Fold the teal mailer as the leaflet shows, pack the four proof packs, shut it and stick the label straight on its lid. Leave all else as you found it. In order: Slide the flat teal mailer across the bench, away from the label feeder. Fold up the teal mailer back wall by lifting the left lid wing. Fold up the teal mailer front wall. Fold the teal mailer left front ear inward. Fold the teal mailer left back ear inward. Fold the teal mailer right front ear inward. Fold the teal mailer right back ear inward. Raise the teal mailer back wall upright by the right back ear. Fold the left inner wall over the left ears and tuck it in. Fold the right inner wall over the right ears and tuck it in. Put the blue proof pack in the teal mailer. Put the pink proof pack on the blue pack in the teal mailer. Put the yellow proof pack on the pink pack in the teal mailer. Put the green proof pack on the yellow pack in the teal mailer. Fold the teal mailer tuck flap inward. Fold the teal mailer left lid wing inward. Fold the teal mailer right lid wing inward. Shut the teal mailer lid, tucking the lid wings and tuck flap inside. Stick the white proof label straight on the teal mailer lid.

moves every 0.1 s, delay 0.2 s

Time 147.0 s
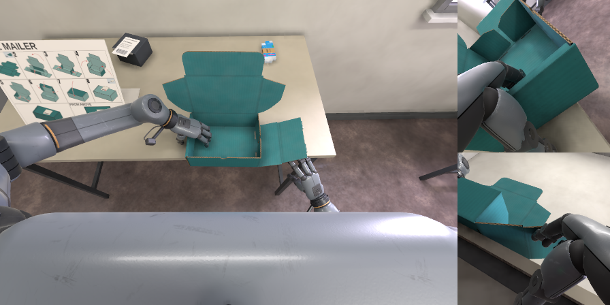C565 R562675316452534581482406529096t516487622i529604624m506607624r482607621e584614221 L470668337500600504400500501077t517501624i528406625m506408625r483406621e394580282 E500565

Ri501506498
hold
Ri501505498 Lm500492502
hold
Lm500491502
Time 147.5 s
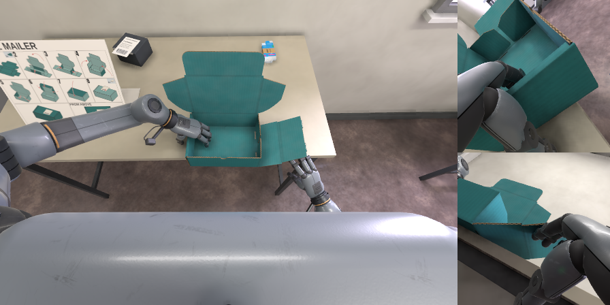C565 R562675317452534581482406529096t516487622i529605624m506607625r482607621e584614221 L470668337500600504400500500078t517501624i528406624m506407624r483406621e394580282 E500565

Rt500505502i500501500m500499500r500499500 Lm500491501
R500493503497495498500t500510502i499494501m500493500r501493500
R501482504494490496500t500514502i499488501m500488500r501488500 Lm500491501
R501474505492487494500i499488500m500489500r501488500 Lm500491501
R500473505492486494500i499490500m500489500r501488500
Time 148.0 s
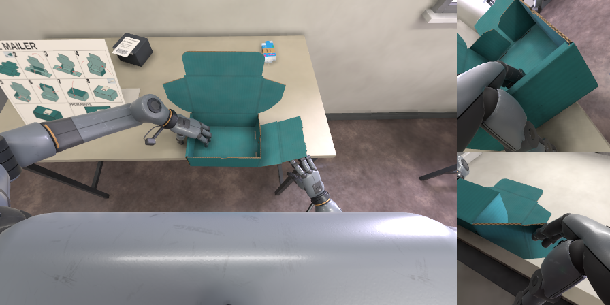C565 R562674317450536579480407530096t517491623i529602625m506605625r482605621e586613221 L470668337500600504400500500077t517501624i528407625m506407625r483406621e394580282 E500565

R498475506492486493500t500503500i499490500m500488500r501488500 Li500503501
R496478507493487493500t500495499i500496500m500488500r501489500 Lm500490501
R495479508493488493500t500487498i500497500m500495500r500495500
R495480508494488493500t500495500m500500499r500497500
R494481508494488492500t500513501i500494499m500499499 Li500502501
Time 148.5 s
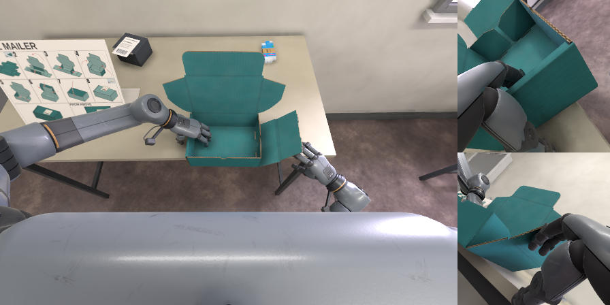C565 R561661319439553558461415536066t517502625i527583625m506586625r484585621e603602219 L470668337500600504400500500078t517501624i528407625m506406625r483406621e394580282 E500565

R494481508494487492500t501532500i499486498m500494499
R493482508494488493500t502544495i498480496m500489498
R490484509496489493500t503537492i499482496m500488498 Li500502500
R487485509497489493500t499493499i501509501m500500501r500496500
R486486509497489493500t499477502i502518503m500507502r500498500 Lm500491500
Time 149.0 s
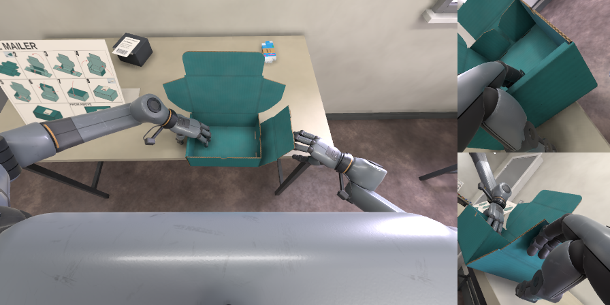C565 R557650321436568537441426534034t517523624i526569623m506578623r484582621e616590227 L470667337500600504400500500078t517501624i528407626m506406625r483406621e394580282 E500565

R487487509496489493500t498474503i502519503m500511502r500501500 Li500502500
R487486509496489493500m500509501
R491490507498492495500i501506500m500504500 Li500502500
Rt500498500m500501500
Ri500502500 Li500502500
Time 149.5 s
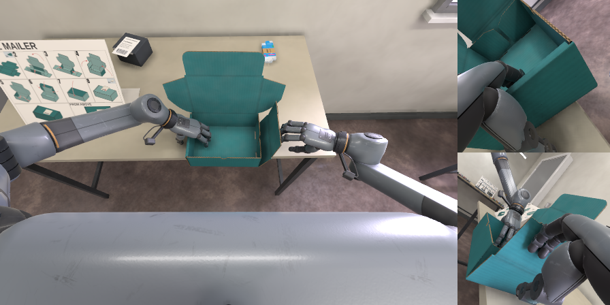C565 R550643325440578520426437525051t517514623i527580625m506582625r484582621e623582241 L470668337500600504400500500078t517501624i528406625m506406625r483406621e394580282 E500565

Rm500499500
R500501502t500502500i500499500r500499500
R493500505499496499500t500505500i500495500m500495500r500495500
R483498510499491497500m500495500
R477497513499488495500i500496500m500495500
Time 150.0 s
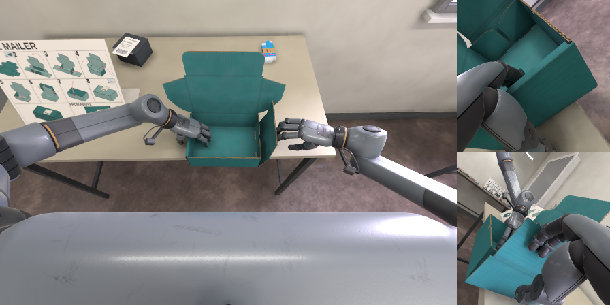C565 R549642325441579518424439523054t517512623i527582625m506583625r484582621e623581243 L470668337500600504400500500078t517501624i528406624m506406624r483406621e394580282 E500565

R476497513499487495500t500506500i500497500m500499500
R476499510499489495500t501514498i499492499m500497499
R477503508499492495500t500499500i500499500m500500501
R478506507499493495500i500502500m500501500
R478506507499494495500
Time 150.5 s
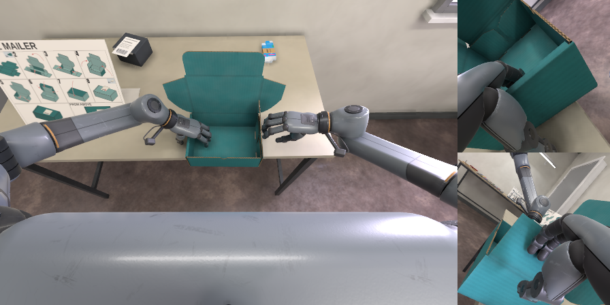C565 R538640329445583506417445508038t517521623i526575625m506577624r485577621e621582258 L470668337500600504400500500078t517501624i528406624m506406624r483406621e394580282 E500565

R481508508500496495500i500505500m500502500 Lm500491501
R486512509500499496500i501506501
R490515509500500496500 Li500502501
R492516510500500495500i500504501m500502501
R494514507500500492500i500501500
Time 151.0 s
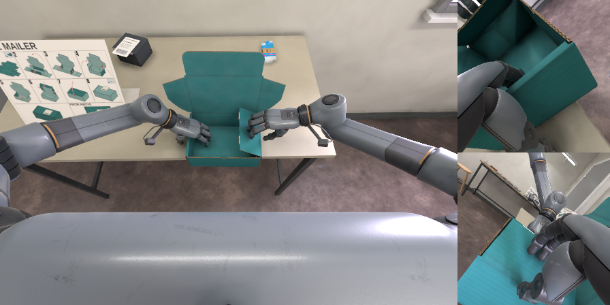C565 R528644333452588501412452501043t517517623i526576624m506577624r485577621e616584269 L470668337500600504400500500078t517501624i528406624m506406624r483406621e394580282 E500565

R495511503500500488500t500501500i500499500m500501501 Lm500492501
R496510499499500486500t500504500i500498499r500497500
R496510498499500486500t500508499i500496499m500498499r500495500 Li500501500
R497509499500500489500
R499508500500500493500 Lm500493501
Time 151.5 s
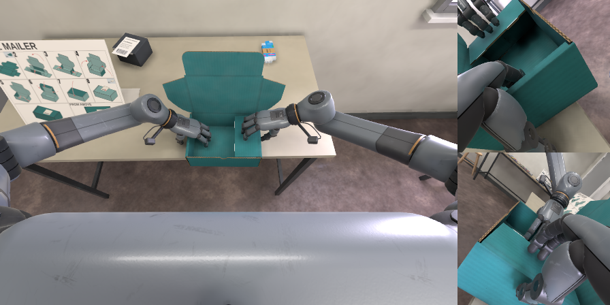C565 R526650335468595500405468501047t516514623i526578625m506578625r485577621e614581276 L470668337500600504400500500078t517501624i528407625m506405625r483406621e394580282 E500565

R500508500499500495500m500498500
R500508501499500495500t502506500i500499500
hold
R499505501i500499500 Lm500493501
Rt501504500
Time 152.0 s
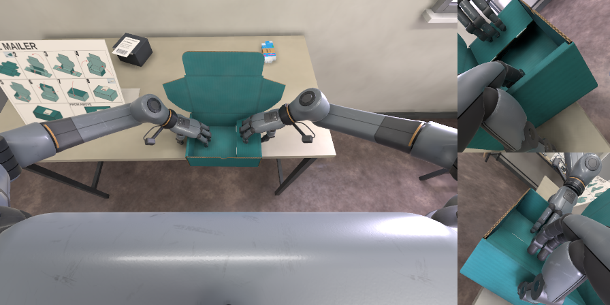C565 R526653334482598501402482501042t516518623i526575624m506577624r485573621e613577281 L470668337500600504400500500078t517501624i528407625m506405625r483406621e394580282 E500565

Rt500503500i500501500 Lm500494501
Rt500501500m500501500
R498507500499500497500i500502500 Li500500501
R497511500499500493500t500500501m500501501 Li500500501
R497513503501500492500t500502500 Li500499500
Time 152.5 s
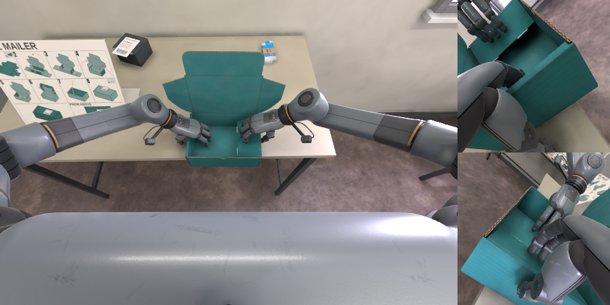C565 R526654334483598500402483501042t516517623i526575624m506577624r485573621e613577281 L470668337500600504400500500078t517501624i528407625m506405625r483406621e394580282 E500565

R498513506503500494500t501505500i500499501m500499501 Li500500499
R499511508503500495500t501508499i500498500m500498500 Lm500495500
R499511509503500495500t500509499i500497500
R499511510504500495500t499507500i500498500 Lm500495501
R498511510504500496500t499505500i500499500m500501500 Lm500495501
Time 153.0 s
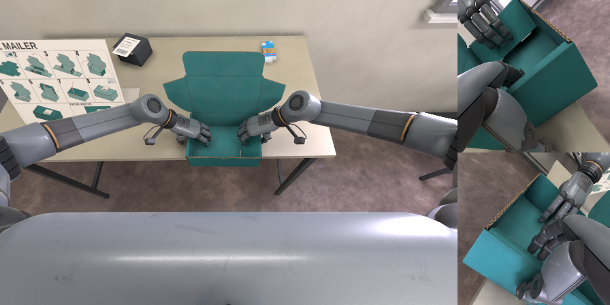C565 R525659336494600503400494501045t517515624i526577625m506577625r485573621e610575286 L470668337500600504400500500079t517501624i528406625m506405624r483406621e394580282 E500565

R498508508503500497500t499503500i500501500m500501500
Rt499503499
Rt499503499 Li500500501m500496501
hold
Rt499506499i500497500m500499499r500499500 Li500502501m500498501
